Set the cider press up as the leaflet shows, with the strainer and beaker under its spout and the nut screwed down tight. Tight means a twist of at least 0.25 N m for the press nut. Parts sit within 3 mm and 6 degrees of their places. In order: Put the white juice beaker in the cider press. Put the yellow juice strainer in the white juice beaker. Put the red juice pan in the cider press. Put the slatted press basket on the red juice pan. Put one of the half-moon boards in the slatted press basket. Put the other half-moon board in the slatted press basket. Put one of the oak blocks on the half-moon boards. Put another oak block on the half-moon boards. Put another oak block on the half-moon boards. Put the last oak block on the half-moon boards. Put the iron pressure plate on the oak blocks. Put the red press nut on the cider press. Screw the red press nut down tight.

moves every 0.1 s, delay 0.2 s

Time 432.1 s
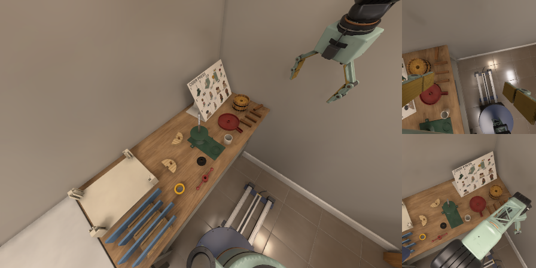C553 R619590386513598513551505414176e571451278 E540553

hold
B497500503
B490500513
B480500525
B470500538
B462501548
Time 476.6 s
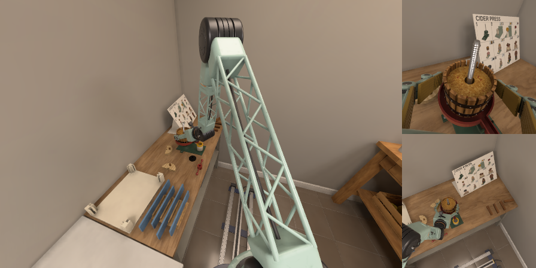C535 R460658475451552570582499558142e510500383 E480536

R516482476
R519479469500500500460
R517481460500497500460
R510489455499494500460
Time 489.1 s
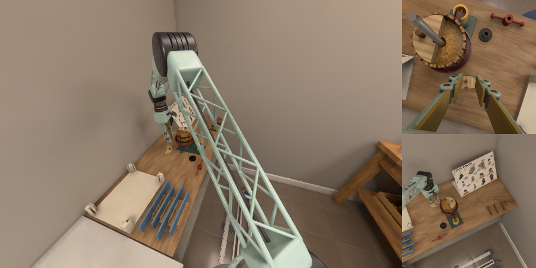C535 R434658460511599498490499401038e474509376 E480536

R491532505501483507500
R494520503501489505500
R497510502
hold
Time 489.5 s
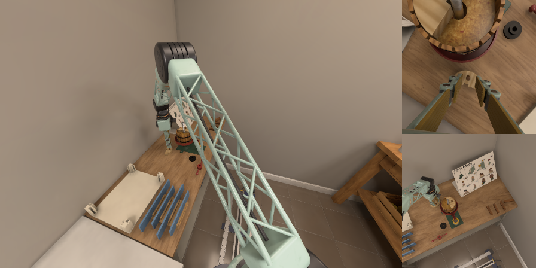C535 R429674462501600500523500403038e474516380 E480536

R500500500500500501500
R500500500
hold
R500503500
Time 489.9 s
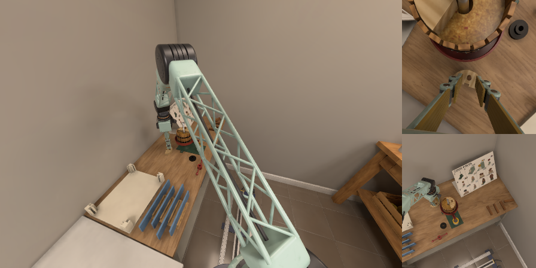C535 R429675462500600501524500403038e474517381 E480536

R501511500
R501518500
R501518500
R500512500
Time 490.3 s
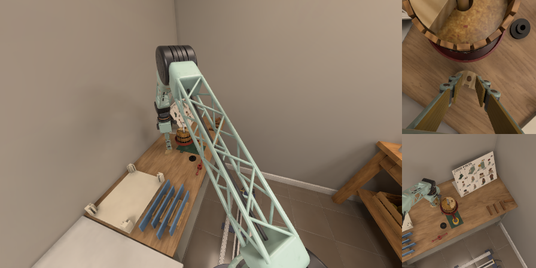C535 R429679462500600500524500403038e473519382 E480536

R500505500
hold
hold
R500500500500500500463
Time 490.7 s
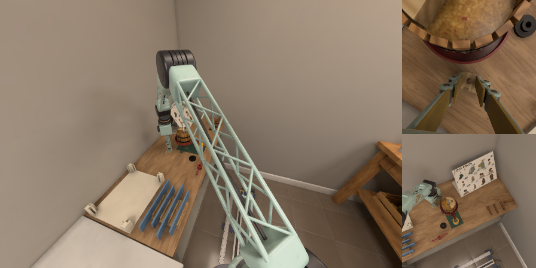C535 R429682462500600500524500403038e473521383 E480536

hold
hold
hold
hold
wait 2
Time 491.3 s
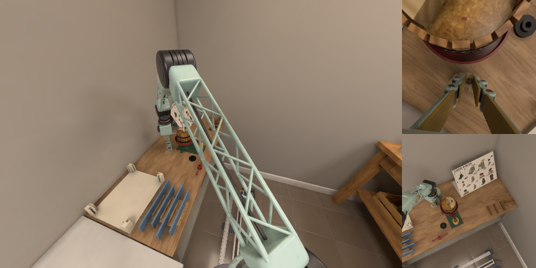C535 R429682462500600500524500403013e473521383 E480536

hold
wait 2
R500490499
R500479498500501500500
R502468492500509501500
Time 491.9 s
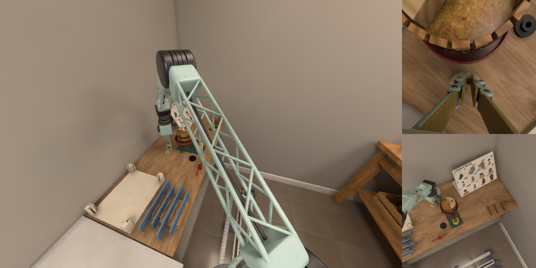C535 R429682462500600500524500403012e473520383 E480536

R503465487500518501500
R504464484500524501500
R504467484499527501500
R504471485498528501500
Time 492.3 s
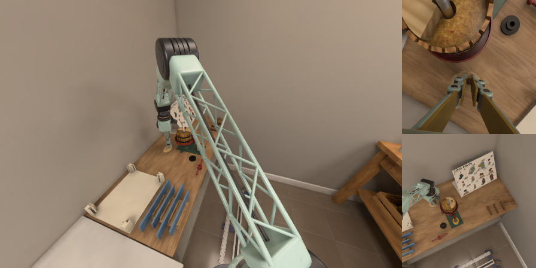C535 R430670459498600502510502401012e476511377 E480536

R505473486499529501500
R506474487499529501500
R507475489500529501500
R510476491500529500500
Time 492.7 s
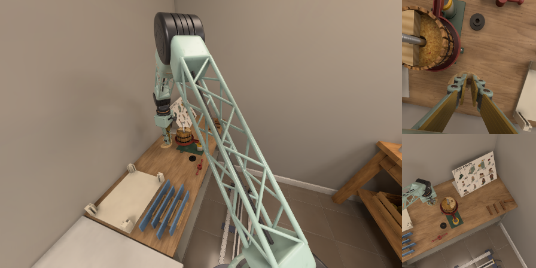C535 R432657452497600504467502406012e480498369 E480536

R511476492500529500500
R513477494500529500500
R516478497500528500500
R519479501501528500500
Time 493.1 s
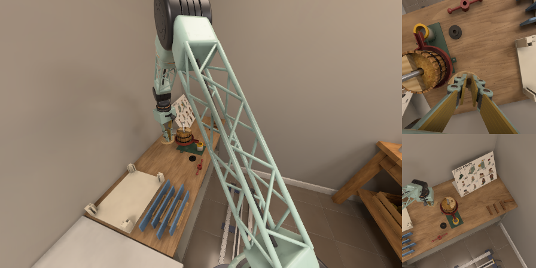C535 R437644448497600507425502433012e485487360 E480536

R522481505501529500500
R524484513501529499500
R524490521501528499500
R522498529501527499500
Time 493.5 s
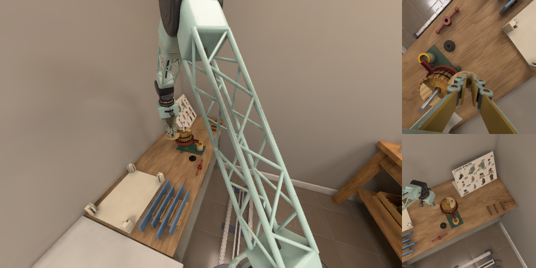C535 R444636448499600509406502467012e490482357 E480536

R520505534501523499500
R515509531501513499500
R509509522
R504505511
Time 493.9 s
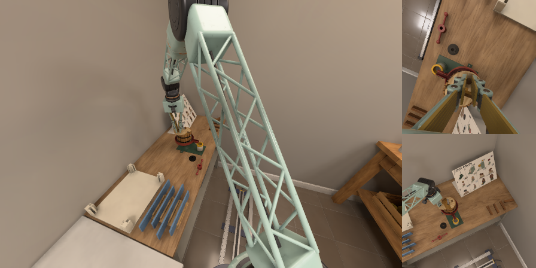C535 R455635462504600508400503509012e493488366 E480536

hold
hold
hold
hold
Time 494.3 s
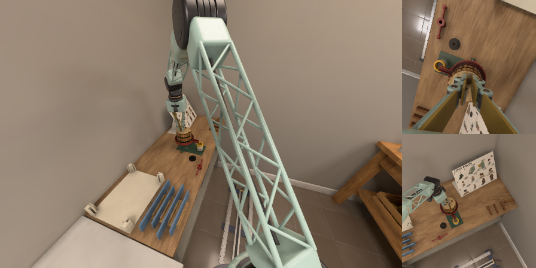C535 R457637466504600509401503510012e493490367 E480536

R500501502
R501502504
R501503504
R501503503
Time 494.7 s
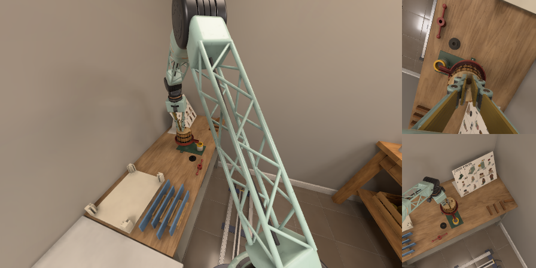C535 R456637467504599510401503510012e493490368 E480536

R501503502
R501504501
R500504500
R500503499
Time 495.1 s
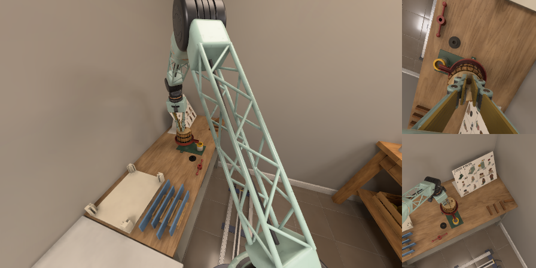C535 R457639468504599509401503510012e493491369 E480536

R500502500499500500500
R500503501497500501500
R500506502494500502500
R501508502494500503500
